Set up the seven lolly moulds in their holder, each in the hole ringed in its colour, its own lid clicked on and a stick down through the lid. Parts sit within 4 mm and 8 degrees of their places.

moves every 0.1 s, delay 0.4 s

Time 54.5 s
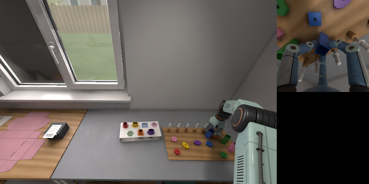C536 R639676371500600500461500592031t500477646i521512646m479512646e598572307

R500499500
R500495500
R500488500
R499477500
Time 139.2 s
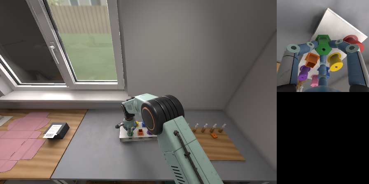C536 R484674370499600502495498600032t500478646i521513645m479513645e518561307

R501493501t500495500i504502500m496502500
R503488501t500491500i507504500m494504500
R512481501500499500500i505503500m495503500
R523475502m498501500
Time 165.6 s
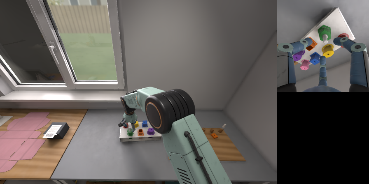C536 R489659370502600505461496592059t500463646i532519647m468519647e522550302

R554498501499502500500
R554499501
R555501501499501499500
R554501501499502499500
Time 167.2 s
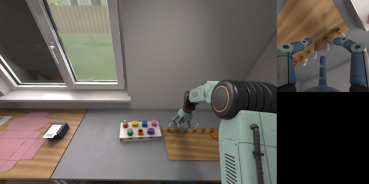C536 R581657372500600502468498595059t500463646i532519647m468519647e567543302

R553512501
R553514501500501500500
R552516501500501500500
R552517501500502499500
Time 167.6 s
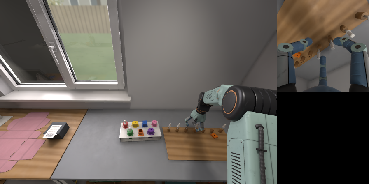C536 R604661372500600501470499595059t500463646i532519647m468519647e578550304

R549520501
R548524501500501500500
R542527501
R533529501
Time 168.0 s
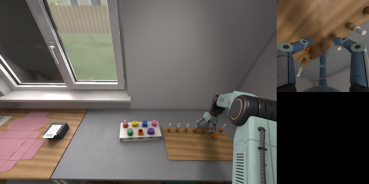C536 R628667372499600501472499596059t500463646i532519647m468519647e591561306

R521526500
R510520500
R504511501
R501505501
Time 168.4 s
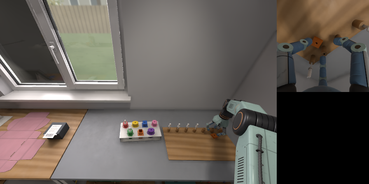C536 R646675372499600500474500596059t500463646i532519647m468519647e603579308

hold
hold
hold
R500503500
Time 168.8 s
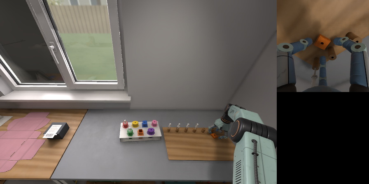C536 R654686373499600500474500596059t500463646i532519647m468519647e607590308

R500507500
R500511500
R500512500
R500510500
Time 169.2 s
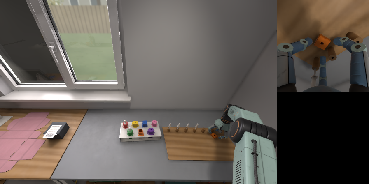C536 R654686373500600500474500596059t500463646i532519647m468519647e607590308

R500507500
R500504500
hold
hold
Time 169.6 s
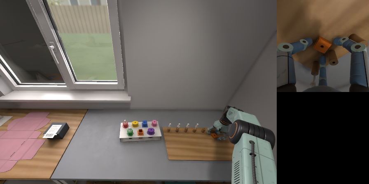C536 R654691373500600500474500596059t500463646i532519647m468519647e607593308

hold
Rt500511500i490494500m510494500
hold
Rt500512500i489494500m511494500
Rt500502500i497498499m503498499
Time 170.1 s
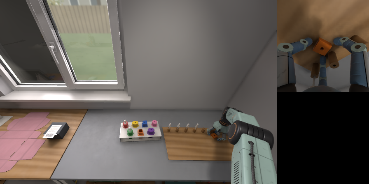C536 R654692373500600500474500596059t500463646i532519647m468519647e607595308

Rt500503498i493497497m506497497
Rt500506497i490494495m510494495
Ri490495496m510495496
hold
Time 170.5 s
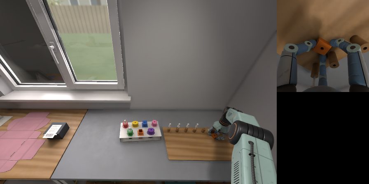C536 R654692373500600500474500596039t500473647i524514647m476514647e607595308

hold
R500494500
R499487500
R496475500
R490467500
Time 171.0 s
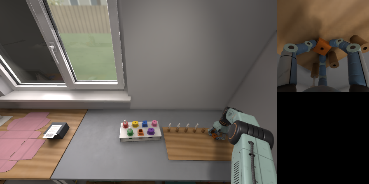C536 R654692373500600500474500596038t500474646i524513646m476513646e607595308

R479462500500501500500
R467462500499502500500
R458467500499502500500
R453474499499502500500
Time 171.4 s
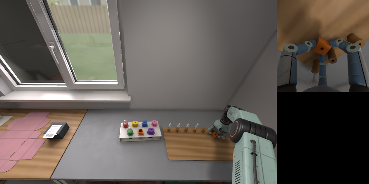C536 R654688372500600500474500596038t500474646i524513646m476513646e606589308

R450480499499502501500
R448484499500502501500
R447487500500503501500
R446489500499503501500
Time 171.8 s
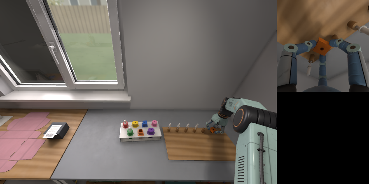C536 R640671373500600501476499597038t500474646i524513646m476513646e598570307

R445491499499502501500
R446493499500502501500
R447495499500503501500
R446497500
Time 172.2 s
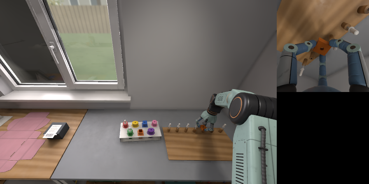C536 R618663372500600501479499598038t500474646i524513646m476513646e586556305

R445498500500502500500
R446498500500503500500t500506498i491497497m510497497
R446499499499503501500
R446500500500502501500
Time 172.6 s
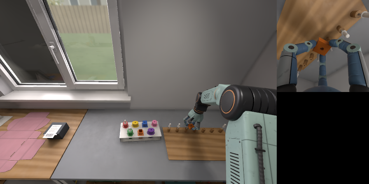C536 R594660372500600501483499599038t500474646i524513646m476513646e573548304

R446501500500502501500
R446502499500503501500
R446503499
R446504499500502501500
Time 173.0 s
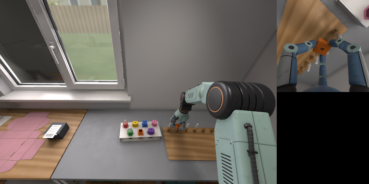C536 R570660372500600501487499599038t500474646i524513646m476513646e562544303

R446505500500503501500
R446506500
R446507500500502501500
R448508499500502500500
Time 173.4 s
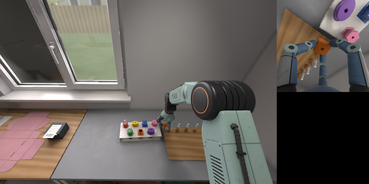C536 R547660372499600501490499600038t500474646i524513646m476514646e551544303

R453509499
R460510500500501501500
R473509500
R485508500
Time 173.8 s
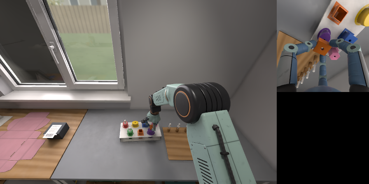C536 R523663371499600501494499600038t500474646i524513646m476514646e539547304

R494504500
hold
hold
hold
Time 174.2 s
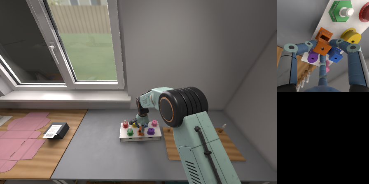C536 R506667371499600501496499600038t500474646i524513646m476514646e530552306

R501503500
R501506501500500499500
R501507501
R500507500
